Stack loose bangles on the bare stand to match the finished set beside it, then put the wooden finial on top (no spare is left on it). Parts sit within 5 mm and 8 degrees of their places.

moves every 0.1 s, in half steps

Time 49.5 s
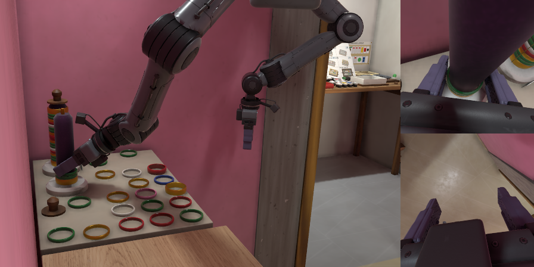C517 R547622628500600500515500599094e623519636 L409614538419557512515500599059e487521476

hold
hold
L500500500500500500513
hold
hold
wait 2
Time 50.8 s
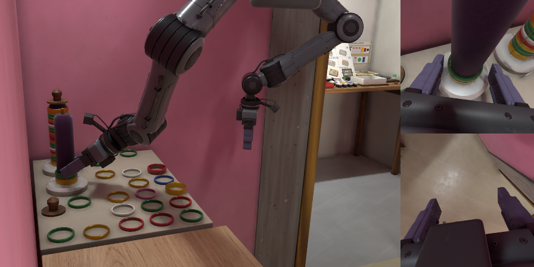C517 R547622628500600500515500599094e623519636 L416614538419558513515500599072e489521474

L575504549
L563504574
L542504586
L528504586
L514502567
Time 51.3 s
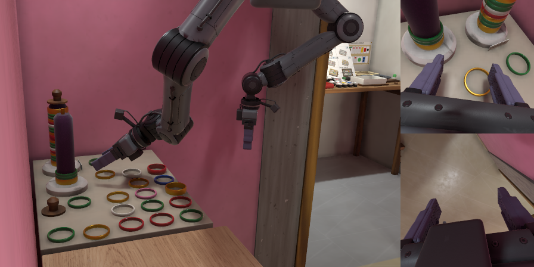C517 R547622628500600500515500599094e623519636 L431615555419558513515500599072e491529485

L506502542
L500500518
hold
L500500500
hold
L500502500
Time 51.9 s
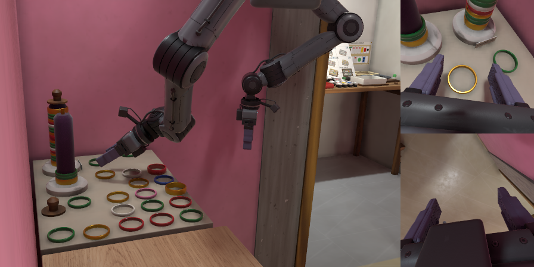C517 R547622628500600500515500599094e623519636 L432615563419558512515500599072e491531489

L496510500
L492520499
L492534501
L494544501
L496536500
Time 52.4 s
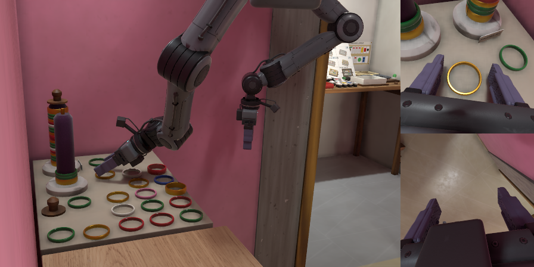C517 R547622628500600500515500599094e623519636 L431622563419558512515500599072e493533493

L498524500
hold
L500502500
L500500500498500500482
hold
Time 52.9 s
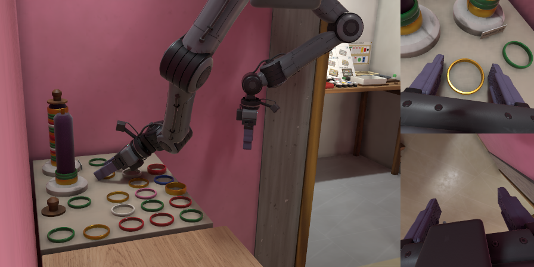C517 R547622628500600500515500599094e623519636 L431625563419558512515500599072e494535496

hold
hold
hold
hold
L500498500
L500484500
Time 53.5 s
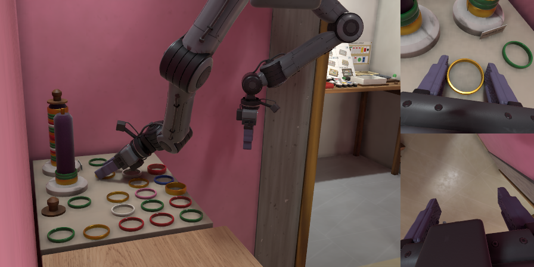C517 R547622628500600500515500599094e623519636 L431625563419558512515500599059e494535496

L500466500
L498440498
L498416496e470462455
L493404493
L489400491
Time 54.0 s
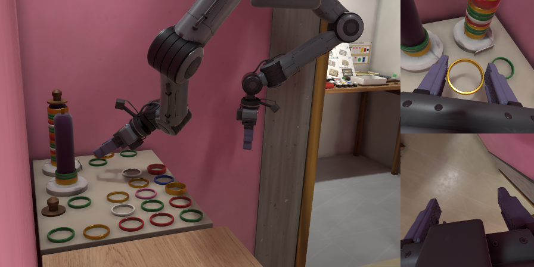C517 R547622628500600500515500599094e623519636 L430607562419558512515500599059e488527485

L489400487
L486400483
L480402478
L475404474
L471408469
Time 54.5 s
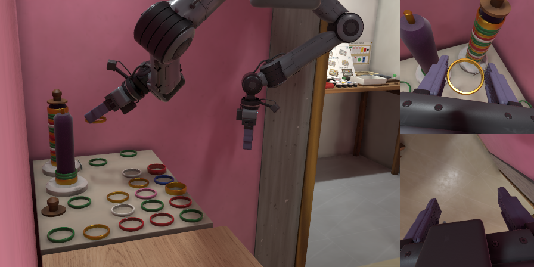C517 R547622628500600500515500599094e623519636 L425579557419558512515501599059e484514471

L466414463
L459424452
L455442446
L454476444
L459506450
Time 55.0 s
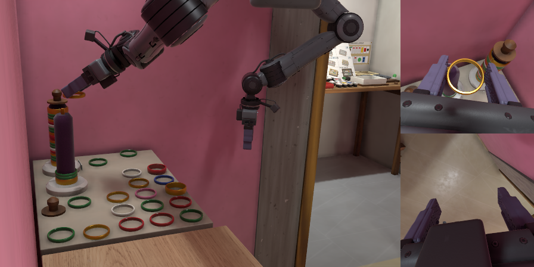C517 R547622628500600500515500599094e623519636 L414561543419558512515501599059e490505456

L470522465
L480524478
L491516491
hold
hold
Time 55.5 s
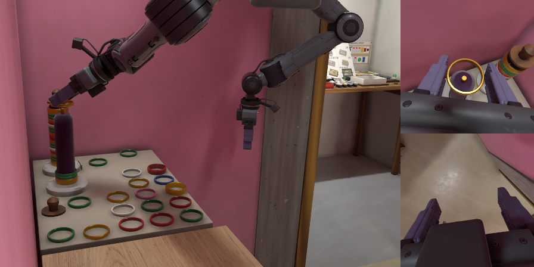C517 R547622628500600500515500599094e623519636 L409566538419558512515500599059e491505455

hold
L500516500
L500534498
L500548500
L500562500
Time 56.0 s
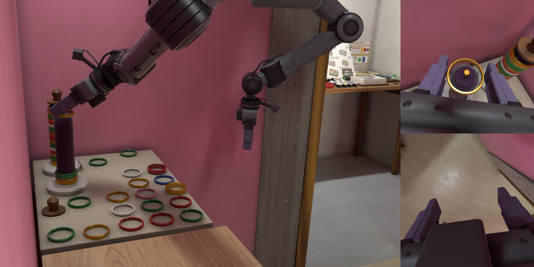C517 R547622628500600500515500599094e623519636 L409574538419558512515500599059e491507457

L500580500
L500594500
L502598500
L502598500
L502592500
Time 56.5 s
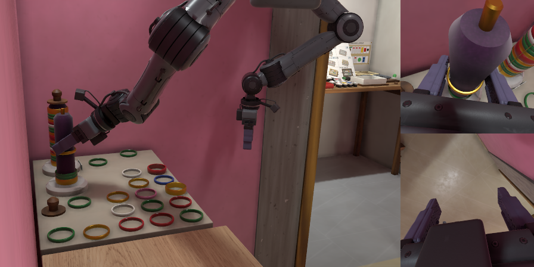C517 R547622628500600500515500599094e623519636 L409601538419557512515501599059e491518467

L500580500
L502556500
L502532500
L500514498
hold
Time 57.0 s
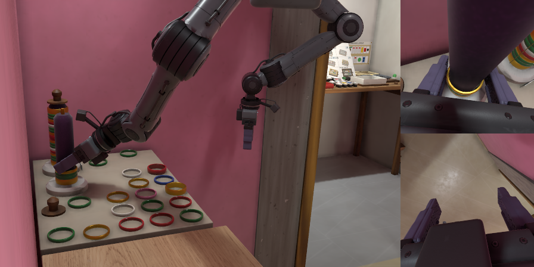C517 R547622628500600500515500599094e623519636 L409612538419558512515500599059e492524474

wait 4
L498500498
hold
hold
hold
L500500500500500500513
hold
hold
hold
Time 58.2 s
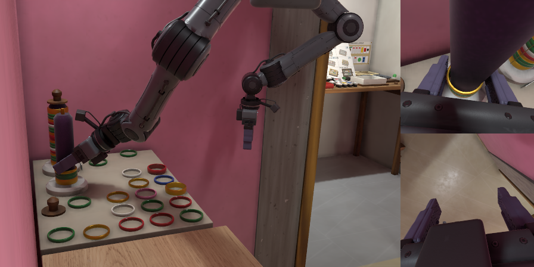C517 R547622628500600500515500599094e623519636 L409612537419558512515501599059e492524474

hold
hold
L510500499
L524500498
L543500486
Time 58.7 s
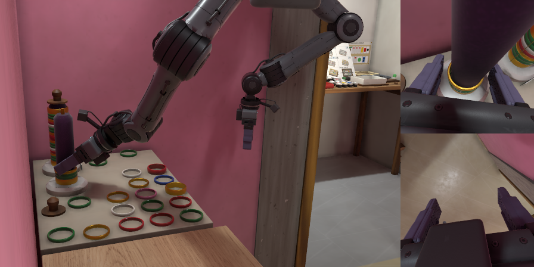C517 R547622628500600500515500599094e623519636 L411612537419558512515500599072e493524473

L563502470e519490464
L576504451
L576504438
L574506431
L571506425
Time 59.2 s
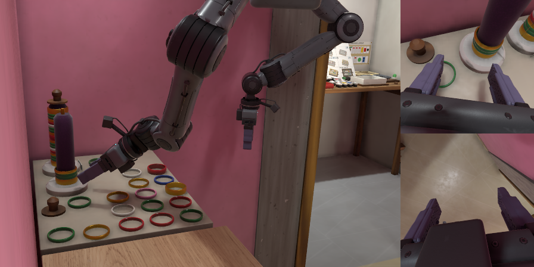C517 R547622628500600500515500599094e623519636 L429612525419558512515500599072e501520460

L569506423
L567506423
L567504423
L567504423
L565506421
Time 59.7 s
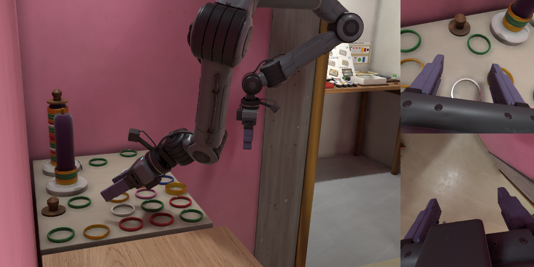C517 R547622628500600500515500599094e623519636 L450614501419558512515500599072e511513448

L563506424
L552504439
L536504458e509490491
L520504478
hold
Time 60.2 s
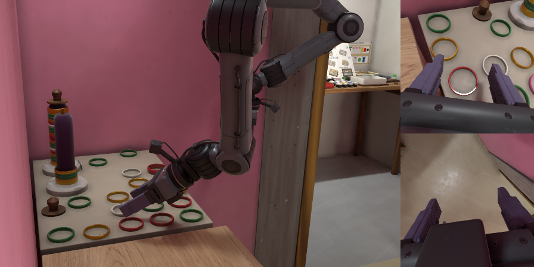C517 R547622628500600500515500599094e623519636 L463615487419557512515500599072e516509444

hold
hold
hold
L496508500
L494522503
L494536505
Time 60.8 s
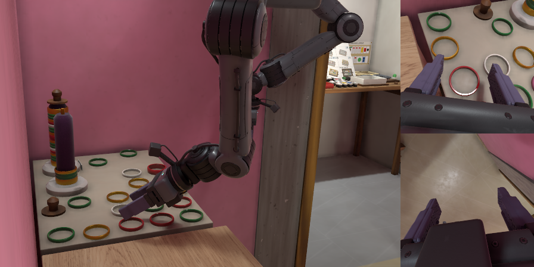C517 R547622628500600500515500599094e623519636 L462617487419557512515500599072e516511445

L496544504
L498536500
L498522500
L498510498
L500504500
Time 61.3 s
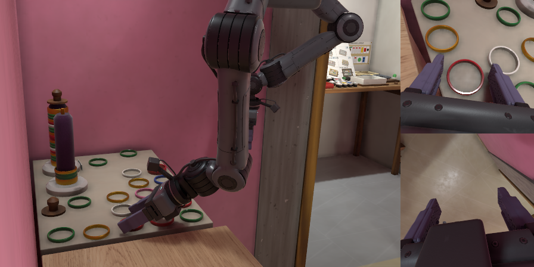C517 R547622628500600500515500599094e623519636 L461625487419557512515500599072e517517450

hold
L500500500502500500482
hold
hold
hold
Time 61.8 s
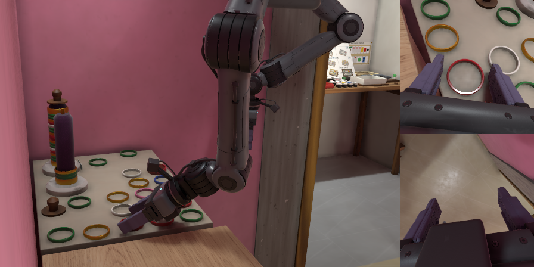C517 R547622628500600500515500599094e623519636 L461625487419557513515500599071e517517450

hold
hold
L500496500
L500484500
L496468502
